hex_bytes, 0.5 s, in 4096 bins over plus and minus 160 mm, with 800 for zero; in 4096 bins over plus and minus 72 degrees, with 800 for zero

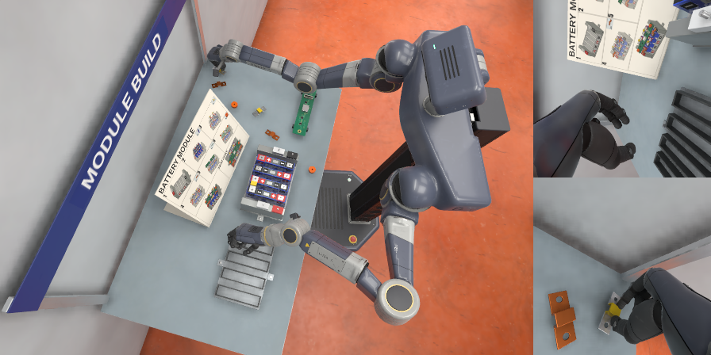R -150 1219 957, 12 98 17, -83 0 55, 4, tips 15 32 124, 16 58 124, 7 44 64, -10 41 57, -21 41 51. L -30 1073 135, -36 80 -48, 80 0 -60, 29, tips 15 -25 124, 23 -68 125, 6 -69 125, -10 -40 66, -22 -39 60. Base. Camera 1244, 5 94 33, 100 -5 0

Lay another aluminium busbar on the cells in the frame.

92233964E7A97FA672FFF80480680F8037FA80680180E7F88048167F58008008008008057FE800800800B1C800800800800800800800800800800800800800800800800800800
